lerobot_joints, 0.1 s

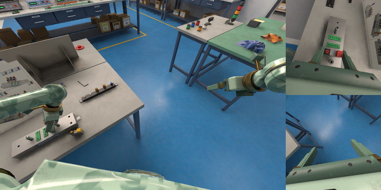R joints 63 67 -57 120 84 -83 -116, 511 -297 241, 54 12 -83, 20 -98 -1, 110. L joints 33 73 -55 102 106 -134 33, 281 525 78, -44 45 -78, 72 69 0, 55. Torso joints 351. Base. Camera 136 11 601, 61 9 -78, 15 -99 0
{"right_j1.pos": 62.6, "right_j2.pos": 66.9, "right_j3.pos": -57.3, "right_j4.pos": 120.1, "right_j5.pos": 83.6, "right_j6.pos": -83.4, "right_j7.pos": -116.4, "right_grip.pos": 100, "left_j1.pos": 33.4, "left_j2.pos": 72.7, "left_j3.pos": -54.9, "left_j4.pos": 102.4, "left_j5.pos": 106.2, "left_j6.pos": -134.0, "left_j7.pos": 32.6, "left_grip.pos": 50, "t1.pos": 351.1, "forward.pos": 0.0, "left.pos": 0.0, "turn_left.pos": 0.0}

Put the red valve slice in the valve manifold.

{"right_j1.pos": 62.6, "right_j2.pos": 66.9, "right_j3.pos": -57.3, "right_j4.pos": 120.1, "right_j5.pos": 83.6, "right_j6.pos": -83.4, "right_j7.pos": -116.4, "right_grip.pos": 100, "left_j1.pos": 33.0, "left_j2.pos": 72.5, "left_j3.pos": -54.7, "left_j4.pos": 102.0, "left_j5.pos": 105.4, "left_j6.pos": -133.2, "left_j7.pos": 31.9, "left_grip.pos": 41, "t1.pos": 351.2, "forward.pos": 0.0, "left.pos": -0.1, "turn_left.pos": 0.0}
